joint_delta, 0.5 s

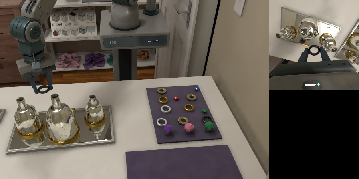R joints 31 46 0 79 0 56 -56, 579 -314 198, 0 0 -100, 42 -91 -1, 41. Torso joints 601. Base. Camera 1304 -46 769, -77 6 -63, 7 100 0

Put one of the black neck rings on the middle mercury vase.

R516530497440504526495460
